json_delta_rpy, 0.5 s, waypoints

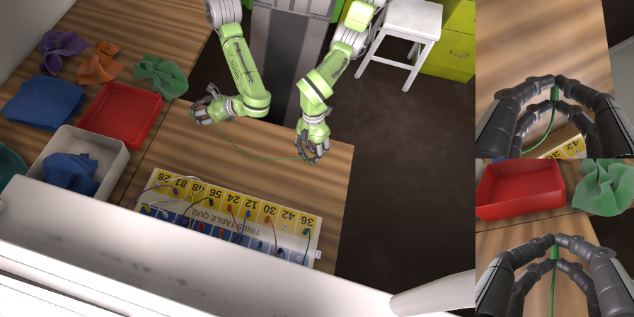R 318 -213 66, -4 -81 -58, -98 13 -11, 0, tips 18 -6 146, 18 7 146, -18 9 147, -18 -9 148. L 372 193 85, 16 22 -96, 41 87 27, 0, tips 18 6 147, 18 -7 147, -18 -9 147, -18 9 147. Base. Camera 911 99 942, -46 -13 -88, -30 95 2

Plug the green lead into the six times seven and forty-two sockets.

{"right": {"position": {"x": 9.5, "y": 5.9, "z": 8.1}, "rotation": {"roll": 3.6, "pitch": -3.6, "yaw": -3.9}, "thumb": {"thumb_x": 0.0, "thumb_y": 3.4, "thumb_z": -1.5}, "index": {"index_x": 0.0, "index_y": -5.0, "index_z": -1.9}, "middle": {"middle_x": 0.0, "middle_y": -7.4, "middle_z": -2.9}, "ring": {"ring_x": 0.0, "ring_y": 8.7, "ring_z": -3.7}}, "left": {"position": {"x": 6.5, "y": 1.9, "z": 6.6}, "rotation": {"roll": -1.4, "pitch": -1.2, "yaw": 1.1}, "thumb": {"thumb_x": 0.0, "thumb_y": -3.4, "thumb_z": -2.0}, "index": {"index_x": 0.0, "index_y": 5.5, "index_z": -2.7}, "middle": {"middle_x": 0.0, "middle_y": 7.7, "middle_z": -2.9}, "ring": {"ring_x": 0.0, "ring_y": -7.4, "ring_z": -2.8}}, "base": {"forward": -0.1, "left": 0.0, "turn_left": 0.0}}
